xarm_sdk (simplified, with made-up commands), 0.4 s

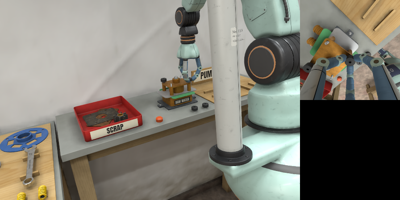R 385 0 109, -1 0 -100, -98 -18 1, 19, tips 0 -18 147, 16 9 146, -14 9 146. Base. Camera -411 515 408, 86 -35 -38, -41 -91 -9
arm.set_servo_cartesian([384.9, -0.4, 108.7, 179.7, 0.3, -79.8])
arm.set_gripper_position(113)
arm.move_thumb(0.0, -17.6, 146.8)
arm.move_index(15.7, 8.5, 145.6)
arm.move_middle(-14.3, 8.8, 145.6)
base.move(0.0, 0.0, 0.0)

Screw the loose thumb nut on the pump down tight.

arm.set_servo_cartesian([384.9, -0.2, 108.7, 179.7, 0.3, -63.1])
arm.set_gripper_position(152)
arm.move_thumb(0.0, -22.3, 147.0)
arm.move_index(19.3, 10.5, 146.1)
arm.move_middle(-17.8, 11.1, 146.0)
base.move(0.0, -0.1, 0.0)
